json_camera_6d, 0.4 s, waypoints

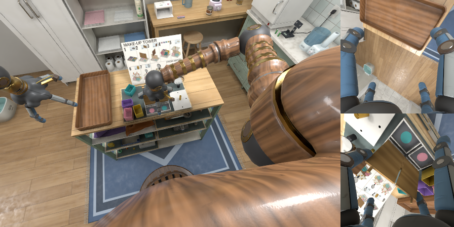R -95 -120 894, -10 9 99, -97 21 -12, 154, tips 0 -88 179, 123 0 175, 0 85 179, -118 0 176. L -585 -73 693, -19 13 97, 96 25 15, 195, tips 0 110 179, 110 0 179, 0 -110 179, -110 0 179. Camera 1729, -1 -48 -88
{"right": {"position": [-0.095, -0.120, 0.894], "rotation": [0.222, 0.973, -0.064, -0.970, 0.213, -0.116], "gripper": 0.154, "thumb": [0.000, -0.088, 0.179], "index": [0.123, 0.000, 0.175], "middle": [0.000, 0.085, 0.179], "ring": [-0.118, 0.000, 0.176]}, "left": {"position": [-0.585, -0.073, 0.693], "rotation": [0.224, -0.960, 0.170, 0.957, 0.249, 0.150], "gripper": 0.195, "thumb": [0.000, 0.110, 0.179], "index": [0.110, 0.000, 0.179], "middle": [0.000, -0.110, 0.179], "ring": [-0.110, 0.000, 0.179]}}

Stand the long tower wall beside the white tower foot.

{"right": {"position": [-0.094, -0.114, 0.900], "rotation": [0.223, 0.972, -0.069, -0.970, 0.214, -0.113], "gripper": 0.139, "thumb": [0.000, -0.061, 0.178], "index": [0.129, 0.000, 0.171], "middle": [0.000, 0.046, 0.175], "ring": [-0.116, 0.000, 0.177]}, "left": {"position": [-0.585, -0.073, 0.693], "rotation": [0.224, -0.960, 0.170, 0.957, 0.249, 0.150], "gripper": 0.195, "thumb": [0.000, 0.110, 0.179], "index": [0.110, 0.000, 0.179], "middle": [0.000, -0.110, 0.179], "ring": [-0.110, 0.000, 0.179]}}
